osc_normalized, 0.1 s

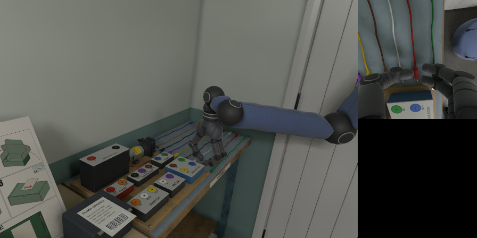R 739 -305 841, 1 1 -100, -84 54 0, 16, tips 0 -20 159, 15 19 161, -15 19 161. Base. Camera 742 553 1304, 13 -94 -33, -98 -16 8

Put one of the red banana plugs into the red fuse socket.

[0.003, 0.000, -0.023, -0.006, 0.003, -0.021, 0.78, 0.000, 0.000, 0.000, 0.000, -0.001, -0.007, 0.000, -0.001, -0.007, 0.000, 0.000, 0.000]
